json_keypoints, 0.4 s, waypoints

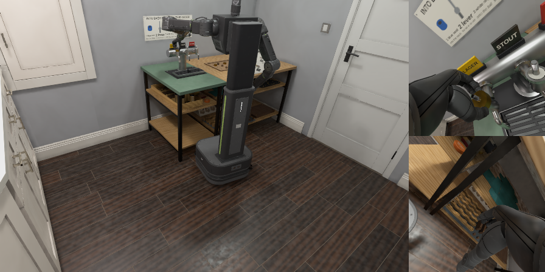R 164 -299 601, -7 -18 -98, 99 13 -10, 81, tips 13 -10 103, 18 89 104, 3 90 105, -11 90 102, -24 88 86. L 619 205 994, 0 0 -100, -92 -38 0, 29, tips 13 -18 105, 21 -60 105, 5 -60 105, -8 -34 51, -18 -33 46. Base. Camera -1463 990 1515, 74 -39 -55, -44 -90 5
{"right": {"points": [172.4, -276.8, 718.5, 114.1, -305.7, 605.8, 213.3, -292.2, 595.9], "thumb": [12.7, -10.4, 103.3], "index": [17.7, 89.0, 104.2], "middle": [3.4, 89.7, 105.3], "ring": [-10.5, 90.0, 102.2], "little": [-23.6, 87.9, 85.7]}, "left": {"points": [619.3, 205.7, 1113.7, 596.6, 195.9, 993.8, 641.6, 214.5, 993.6], "thumb": [13.3, -18.4, 104.5], "index": [20.5, -59.7, 105.4], "middle": [5.3, -59.6, 105.2], "ring": [-8.0, -33.5, 51.2], "little": [-17.7, -32.8, 46.3]}, "base": [0.0, 0.0, 0.000]}

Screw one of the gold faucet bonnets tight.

{"right": {"points": [172.3, -276.5, 718.6, 114.2, -305.4, 605.8, 213.5, -291.9, 596.1], "thumb": [12.5, -10.3, 103.3], "index": [17.8, 89.0, 104.3], "middle": [3.3, 89.6, 105.3], "ring": [-10.6, 89.9, 102.2], "little": [-23.7, 87.8, 85.8]}, "left": {"points": [619.2, 206.0, 1112.4, 601.9, 211.3, 992.5, 633.3, 198.7, 992.2], "thumb": [15.1, -44.8, 96.3], "index": [18.6, -46.2, 102.1], "middle": [4.4, -45.8, 100.0], "ring": [-8.0, -33.5, 48.6], "little": [-17.6, -34.0, 43.8]}}
